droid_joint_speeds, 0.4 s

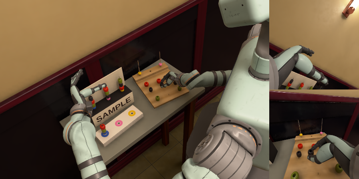R joints -6 30 -28 122 -1 -84 145, 405 -245 66, 64 31 -70, 43 -90 0, 6, tips 12 25 104, 15 49 105, 5 36 57. L joints 31 47 -16 110 113 -33 50, 486 115 402, -7 -100 -4, -98 8 -19, 81, tips 13 10 103, 18 -89 104, 3 -89 105. Torso joints 366. Camera 17 538 962, 40 -56 -72, -87 -47 -12

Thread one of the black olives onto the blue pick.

[0.41, -0.35, -0.19, -0.01, 0.18, -0.40, -0.20, 1.00, 0.000, 0.000, 0.000, 0.000, 0.000, 0.000, 0.000, 0.000, -0.004, 0.00, 0.00, 0.00, 0.00, 0.00, 0.00, 0.00, 0.00, 0.000, 0.000, 0.000, 0.000, 0.000, 0.000, 0.000, 0.000, 0.000, 0.002]
